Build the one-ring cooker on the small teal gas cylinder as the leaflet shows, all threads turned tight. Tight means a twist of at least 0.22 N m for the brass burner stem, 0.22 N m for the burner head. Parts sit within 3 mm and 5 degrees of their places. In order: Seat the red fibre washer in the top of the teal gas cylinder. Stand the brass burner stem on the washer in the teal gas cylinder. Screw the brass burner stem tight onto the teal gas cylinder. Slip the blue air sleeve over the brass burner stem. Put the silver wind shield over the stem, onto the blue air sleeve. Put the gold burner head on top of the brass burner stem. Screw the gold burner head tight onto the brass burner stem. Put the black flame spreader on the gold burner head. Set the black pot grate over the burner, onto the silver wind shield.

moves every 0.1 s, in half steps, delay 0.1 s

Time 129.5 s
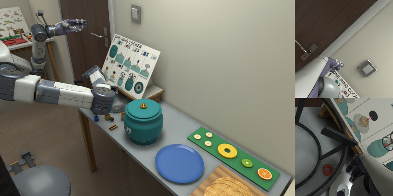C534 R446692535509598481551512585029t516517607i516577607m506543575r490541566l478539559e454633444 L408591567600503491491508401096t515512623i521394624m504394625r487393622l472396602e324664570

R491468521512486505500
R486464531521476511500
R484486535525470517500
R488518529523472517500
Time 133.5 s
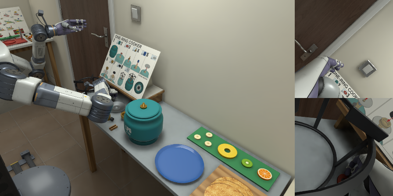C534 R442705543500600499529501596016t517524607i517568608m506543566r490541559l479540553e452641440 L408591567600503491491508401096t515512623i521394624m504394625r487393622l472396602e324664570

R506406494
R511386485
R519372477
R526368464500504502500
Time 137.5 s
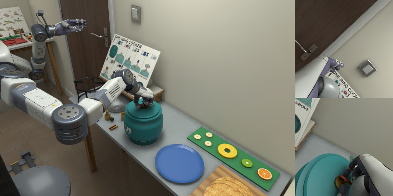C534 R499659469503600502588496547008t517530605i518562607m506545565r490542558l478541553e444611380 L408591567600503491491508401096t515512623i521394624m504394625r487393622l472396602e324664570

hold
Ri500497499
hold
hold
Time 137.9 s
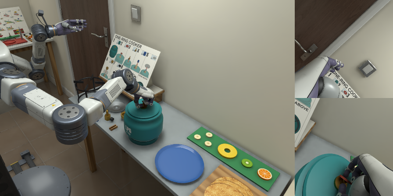C534 R499659469503600502588496547007t518531606i518562607m506545565r490542558l478541553e444611380 L408591567600503491491508401096t515512623i521394624m504394625r487393622l472396602e324664570

hold
hold
hold
hold
hold
hold
hold
hold
hold
hold
hold
hold
hold
Rt499501500
hold
hold
Rt500500499
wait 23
Ri500499500
Rt500499500i500501500
Rt500496501i500503500
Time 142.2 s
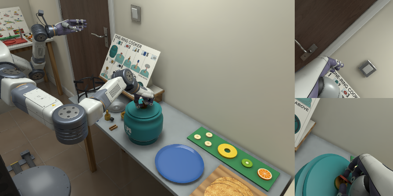C534 R499659469503600502588496547007t517531605i518562607m506545565r490542558l478541553e444611380 L408591567600503491491508401096t515512623i521394624m504394625r487393622l472396602e324664570

Rt499495501i499505500
Rt499489502i498515500m500499503r500500502l500498502
Rt498490502i498512500m500500506r500500504l500498503
Rt499493500m500499507r500499504l500499502
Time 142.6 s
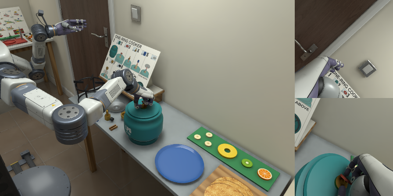C534 R499659469503600502588496547017t517525606i517569607m506544565r490542558l478541553e444611380 L408591567600503491491508401096t515512623i521394624m504394625r487393622l472396602e324664570

Rm500500506r500500503l501500502
Rr500500502
Rr500500502l501500502
Rm500500501r500500502
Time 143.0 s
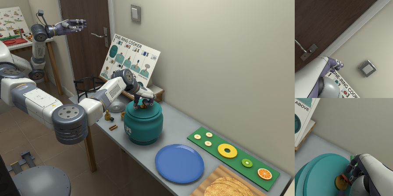C534 R499659469503600502588496547028t516518607i516577607m506544574r490542563l479540557e444611380 L408591567600503491491508401096t515512623i521394624m504394625r487393622l472396602e324664570

Rl500500502
Rr500499501
Rr500499501l500500502
hold
R500492500498506500500r500499501
R500474500496516500500
R498462502492532502500
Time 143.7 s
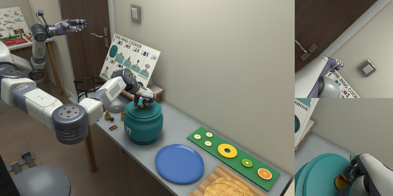C534 R499658469503600501589497545027t516518607i516577607m506544574r490540566l478540560e444611380 L408591567600503491491508401096t515512623i521394624m504394625r487393622l472396602e324664570

R498466504486550505500
R500476506482562507500
R502484506481568509500
R502486504481570511500
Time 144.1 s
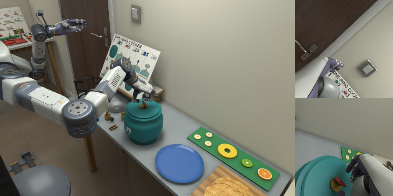C534 R499653469499600492599502514027t516518607i516577607m506544574r490540566l478540560e449612388 L408591567600503491491508401096t515512623i521394624m504394625r487393622l472396602e324664570

R502490504483570513500
R502492502485570515500
R502496502485568517500e527484583
R502496502487568519500e522460573
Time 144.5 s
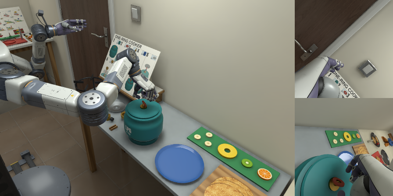C534 R499651469485598486595510469027t516518607i516577607m506544574r490540566l478540560e456614404 L408591567600503491491508401096t515512623i521394624m504394625r487393622l472396602e324664570

R502498502489568519500e516432565 Le502500500
R502500498493570518500e509426556
R504502496495570518500e505430554
R504506496497568518500e503448552
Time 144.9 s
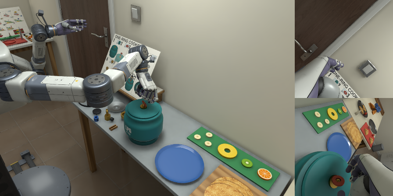C534 R498650470468594490570517431027t516518607i516577607m506544574r490540566l478540560e459604416 L408591567600503491491508401096t515512623i521394624m504394625r487393622l472396602e324664570

R504512496499562518500e501464544
R502518498501548516500e502484536
R500522498500526508500e501494518
R498522500e500498508
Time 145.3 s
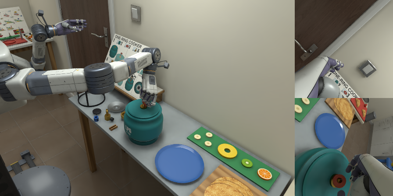C534 R498653470456590504538523410027t516518607i516577607m506544574r490540566l478540560e459596425 L408591567600503491491508401096t515512623i521394624m504394625r487393622l472396602e324664570

R498520500500500500500e500496504
R500514500e500494504
R500508500e500496502
hold
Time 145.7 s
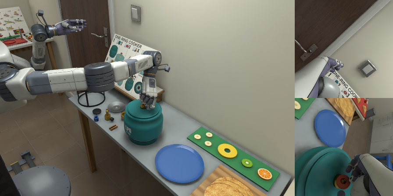C534 R498656470456590505537523410027t516518607i516577607m506544574r490540566l478540560e459595426 L408590567600503491491508401096t515512623i521394624m504394625r487393622l472396602e324664570

hold
R500500500
Rt501504500i501495500
Rt501505500
Ri501495500
Ri500495500
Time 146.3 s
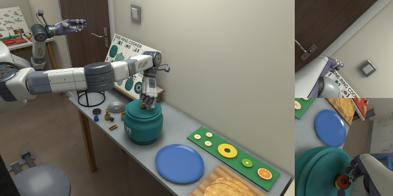C534 R498656470456590505537523410023t516521607i517573607m506544574r490540566l478540560e459595426 L408591567600503491491508401096t515512623i521394624m504394625r487393622l472396602e324664570

Rt500501500i500495500
Rt500501500i500495500
Rt501503500i501495500
Rt501504500i500500501
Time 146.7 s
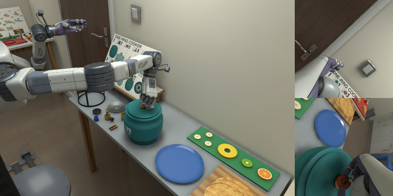C534 R498656470456590505537523410017t517523607i517567608m506544574r490540566l478540560e459595426 L408591567600503491491508401096t515512623i521394624m504394625r487393622l472396602e324664570

Rt500501499i500498499
Rt500503498i501496497m500500497r500500497l501500498
hold
Rt500504499i501494498m500500497r500500497l501500497
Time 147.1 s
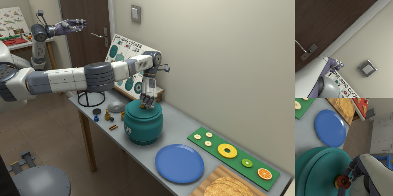C534 R498656470456590505537523410017t517524606i517567608m506544574r490540565l479540559e459595426 L408591567600503491491508401096t515512623i521394624m504394625r487393622l472396602e324664570

Rt500503499m500500497r500500497
Rm500500497r500500497l500500498
Rm500500497r500500497l500500498
hold
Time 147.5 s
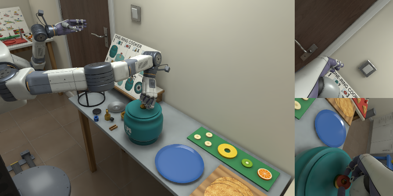C534 R498656470456590505537523410016t517524607i517568608m506544569r490540561l479540556e459595426 L408591567600503491491508401096t515512623i521394624m504394625r487393622l472396602e324664570

R500498500500500496500m500500497r500501498l500501498
R498490500501500486500e497482484
R496484498502500474500e494474468
R494484498504500462500m500501499r500501499l500501499e489472451
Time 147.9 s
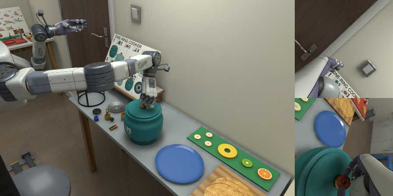C534 R498656470459591505538522410016t517524607i517567608m506544566r490540559l478541554e459594425 L408591567600503491491508401096t515512623i521394624m504394625r487393622l472396602e324664570

R494488496505500454500e489480445
R494492498507500449500
R494496498505500448500t499503498r500501499
R494498498505500448500
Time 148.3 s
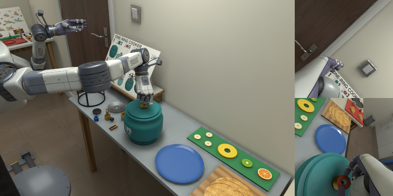C534 R498653469485599508543513411017t517524607i517567608m506545565r490541558l478542553e457590416 L408590567600503491491508401096t515512623i521394624m504394625r487393622l472396602e324664570

R494498498505500448500
R494498498507500449500
R494500500505500452500
R496502498505502454500
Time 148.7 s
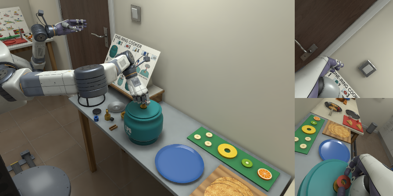C534 R498653469519597512545502411017t517524607i517568608m506545565r490542557l478542553e456590409 L408591567600503491491508401096t515512623i521394624m504394625r487393622l472396602e324664570

R496502500504500462500
R498500500503500476500
hold
hold
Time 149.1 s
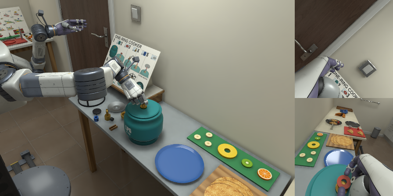C534 R499653469543589514545493411017t517524607i517568608m506545565r490542557l478542553e455592407 L408591567600503491491508401096t515512623i521394624m504394625r487393622l472396602e324664570

hold
R500502500504500498500
R500504500508500496500
R500510498510500493500
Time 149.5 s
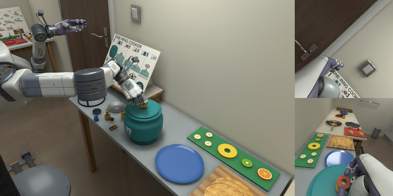C534 R499653469545588516544493411017t517524607i517568608m506545565r490542557l478542553e455592407 L408591567600503491491508401096t515512623i521394624m504394625r487393622l472396602e324664570

R500516498510500491500
R498522500
R498526500
R500526500
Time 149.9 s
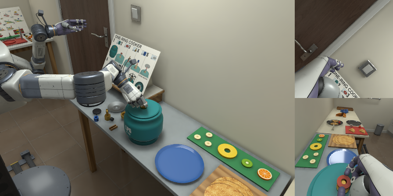C534 R499656469548585520544496410016t517525607i517567608m506545565r490542557l478542553e455594405 L408590567600503491491508401096t515512623i521394624m504394625r487393622l472396602e324664570

R502524500
R500514500
R500506500t499502499i501495498
hold
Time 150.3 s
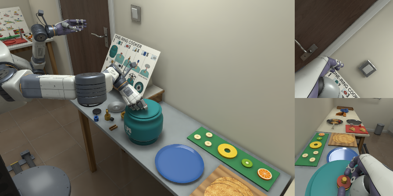C534 R499659470548585520544496410016t517525607i517567608m506545565r490542557l478542553e456595406 L408591567600503491491508401096t515512623i521394624m504394625r487393622l472396602e324664570

Rt499503499i501494498
hold
Rt499501500i500497499
Rt500500499i499500500
Rt500498500i500502500
Rt500495500i500504500
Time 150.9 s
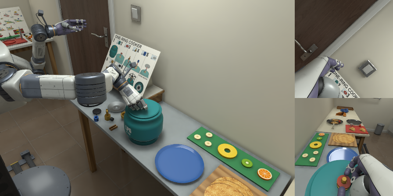C534 R499659470548585520544496410017t517525607i517568608m506545565r490542557l478542553e456595406 L408591567600503491491508401096t515512623i521394624m504394625r487393622l472396602e324664570

Rt497491501i499509499m500499502r500500502l500500501
Rt497491501m500499505l500498504
Rt498495500m500499507r500499506l500499503
Rt501500499i500501500m500500506l501498503
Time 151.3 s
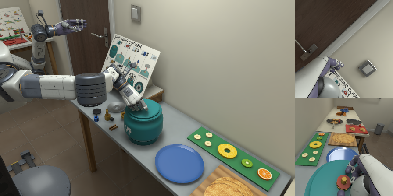C534 R499660469548585520544496410028t515517607i516576607m506544567r490542559l478541554e456595406 L408591567600503491491508401096t515512623i521394624m504394625r487393622l472396602e324664570

R500482500m500500504r500501503l501499503
R500448500r500500502
R500438500m500500501
R500458500l500500501
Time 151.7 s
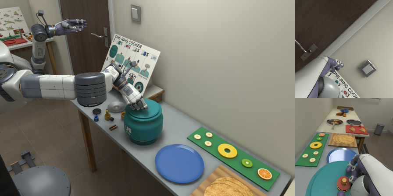C534 R499656470548585520544496410028t516517606i516577607m506543573r490542564l479539558e455594405 L408591567600503491491508401096t515512623i521394624m504394625r487393622l472396602e324664570

R500486498r500499501l500500501
Rr500499501
hold
hold
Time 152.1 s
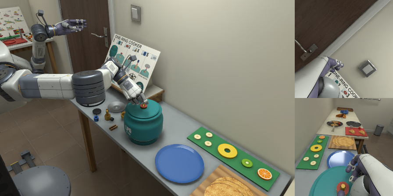C534 R499651469548585520544496410028t516517606i516577607m506543574r490540565l478539559e455593404 L408591567600503491491508401096t515512623i521394624m504394625r487393622l472396602e324664570

Rt501498504i499503506
Rt503491512i498512514
Rt500482517i498522516
Rt497476512i500523509
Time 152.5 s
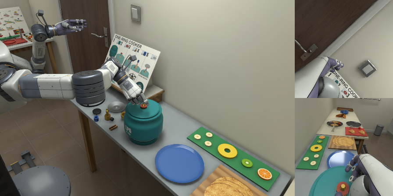C534 R499651469548585520544496410039t518511615i514586619m506543574r490540566l478539559e455593404 L408591567600503491491508401096t515512623i521394624m504394625r487393622l472396602e324664570

Rt498482504
Rt498490499i501505499
Rt499495499
hold
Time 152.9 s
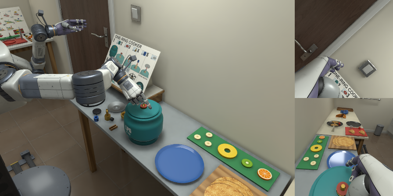C534 R499651469548585520544496410070t515490623i515605624m506543574r490540566l478539559e455593404 L408591567600503491491508401096t515512623i521394624m504394625r487393622l472396602e324664570

Rt500499500
hold
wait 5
R482474503t500506502i500489502
R458450505t500511501
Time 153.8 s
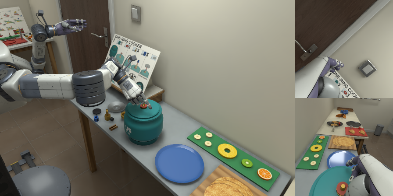C534 R499651469548585520544496410071t515488623i515605624m506543574r490540566l478539559e455593404 L408591567600503491491508401096t515512623i521394624m504394625r487393622l472396602e324664570

R421446515500492502500t500511501i500491501
R393466522500482502500t500510500i500495500
R376498534500474504500t500503500i500496500
R372524538500472504500i500498500
